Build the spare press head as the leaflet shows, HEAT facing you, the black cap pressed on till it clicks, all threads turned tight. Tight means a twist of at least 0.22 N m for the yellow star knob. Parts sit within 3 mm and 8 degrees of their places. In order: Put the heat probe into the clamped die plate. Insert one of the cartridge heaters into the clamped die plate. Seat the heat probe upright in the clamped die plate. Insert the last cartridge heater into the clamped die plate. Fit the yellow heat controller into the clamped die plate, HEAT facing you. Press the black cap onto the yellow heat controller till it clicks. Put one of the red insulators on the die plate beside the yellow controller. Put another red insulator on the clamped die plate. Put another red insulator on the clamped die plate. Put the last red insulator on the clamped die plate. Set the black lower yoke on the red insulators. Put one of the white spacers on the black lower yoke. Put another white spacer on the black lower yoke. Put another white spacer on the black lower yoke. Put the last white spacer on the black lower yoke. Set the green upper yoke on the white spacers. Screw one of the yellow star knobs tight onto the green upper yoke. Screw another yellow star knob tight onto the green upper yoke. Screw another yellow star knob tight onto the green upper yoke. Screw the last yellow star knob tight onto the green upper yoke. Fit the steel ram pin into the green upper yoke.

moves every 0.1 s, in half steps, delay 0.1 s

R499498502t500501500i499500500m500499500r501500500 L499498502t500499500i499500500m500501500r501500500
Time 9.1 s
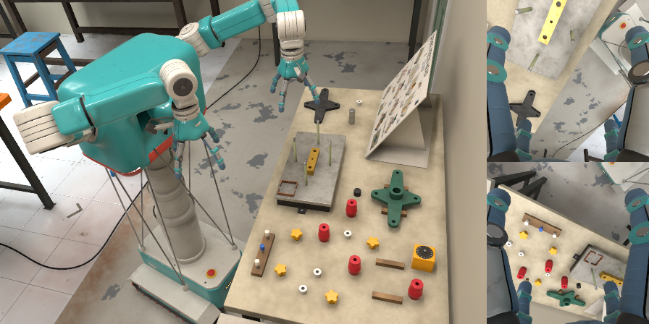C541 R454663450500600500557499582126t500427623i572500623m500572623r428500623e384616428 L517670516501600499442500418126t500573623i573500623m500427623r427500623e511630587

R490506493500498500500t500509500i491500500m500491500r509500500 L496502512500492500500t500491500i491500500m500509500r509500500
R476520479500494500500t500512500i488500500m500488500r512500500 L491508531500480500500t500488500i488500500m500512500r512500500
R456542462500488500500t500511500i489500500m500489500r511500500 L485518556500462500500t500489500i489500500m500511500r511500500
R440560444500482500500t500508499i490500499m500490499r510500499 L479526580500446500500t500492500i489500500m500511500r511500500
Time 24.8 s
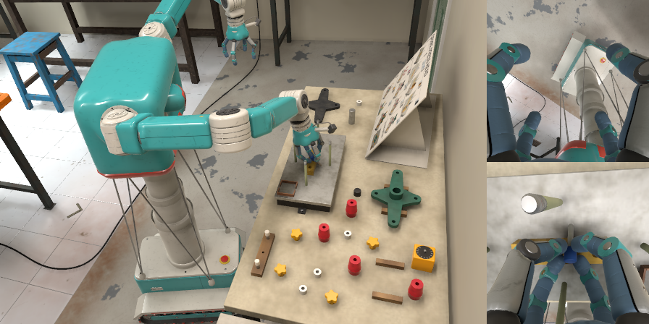C541 R529723508525597497411521459015t500489623i514500623m500517624r486500623e474649453 L475690624500600500594500466095t500554623i554500623m500446623r446500623e431634683

R496438495500504503500i506500501m500504500
R486416479501506506500
R473408457501506508500e472444461
R456424429503508510500
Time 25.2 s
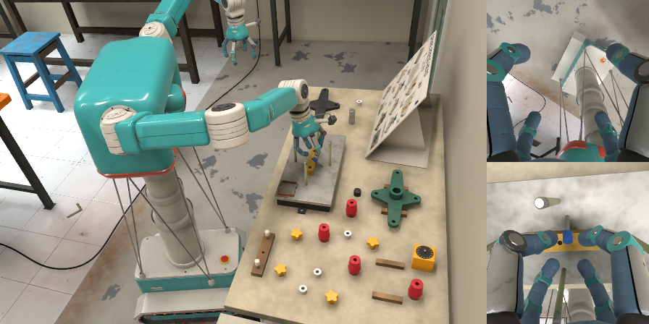C541 R528712506523597496410519461033t500477623i523500623m500523623r478500623e472643451 L475690625500600500594500466095t500554623i554500623m500446623r446500623e431634683

R440450407503510510500
R431480392502510511500
R430500391502510511500
R428518390502508511500
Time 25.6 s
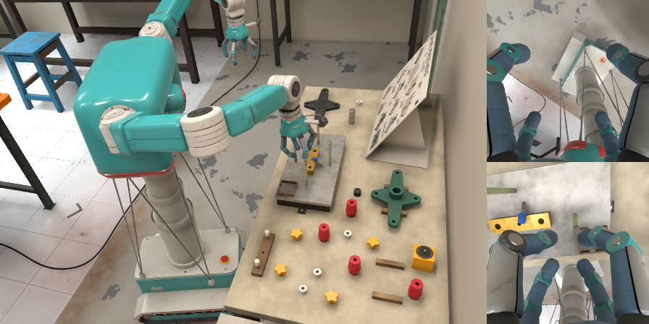C541 R514701485515599497406513468032t500477623i522500623m500523623r478500623e458636429 L475690624500600500594500466095t500554623i554500623m500446623r446500623e431634683

R428526390503508510500
R430534391503510510500
R434540395502510511500
R438552403503508512500
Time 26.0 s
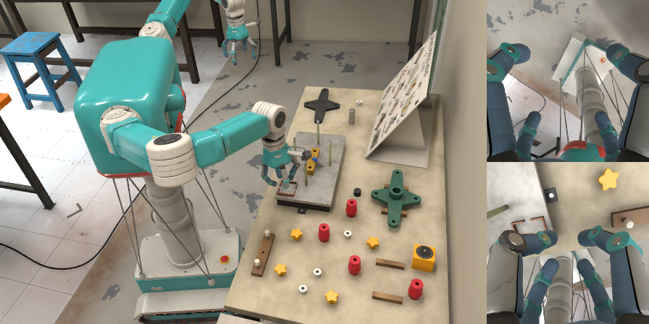C541 R499708461507600498403507475032t500477623i522500623m500523623r478500623e440639413 L475690624500600500594500466095t500554623i554500623m500446623r446500623e431634683

R445560413503508510500
R462560441502508507500e466514479
R479550469501506506500e490510493
R493528490e503506500
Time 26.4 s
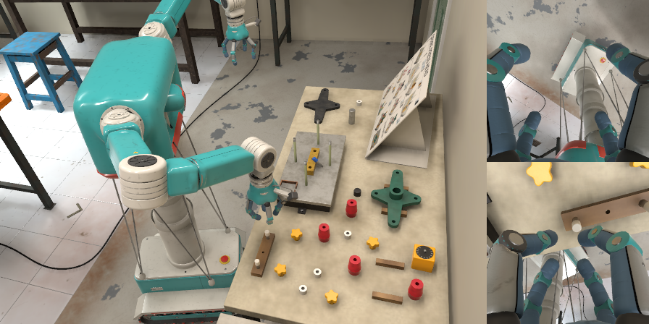C541 R490719446501600500402501480032t500477623i522500623m500523623r478500623e432641408 L475690624500600500594500466095t500554623i554500623m500446623r446500623e431634683

hold
hold
hold
hold
